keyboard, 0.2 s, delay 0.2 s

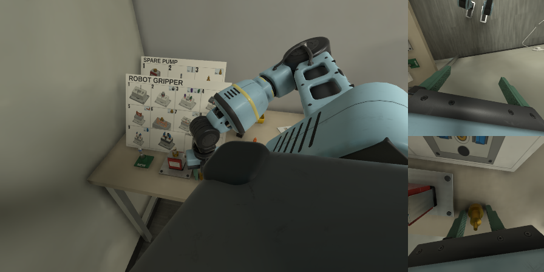R -1 515 354, -1 100 0, 99 1 15, 44. L -317 236 28, 0 100 0, -56 0 -83, 110. Base. Head -56 42. Camera 531, 0 67 74, 100 0 0

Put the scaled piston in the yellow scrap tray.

R> r6 e1
